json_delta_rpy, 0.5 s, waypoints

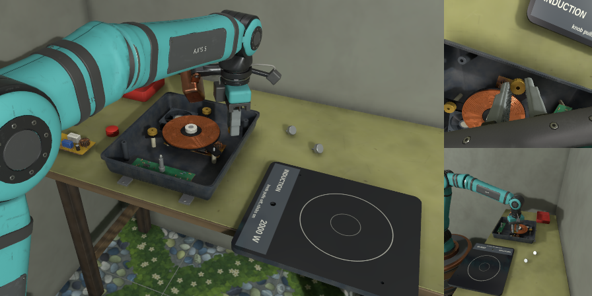R 778 194 93, -1 0 -100, -56 -83 1, 23. Base. Camera 175 -365 639, 57 56 -59, 71 -70 1

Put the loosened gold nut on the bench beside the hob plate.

{"arm": {"position": {"x": 44.1, "y": -21.5, "z": 1.0}, "rotation": {"roll": 0.2, "pitch": -0.6, "yaw": -48.3}, "grip": 0.00}, "base": {"forward": -0.1, "left": 0.0, "turn_left": 0.0}}
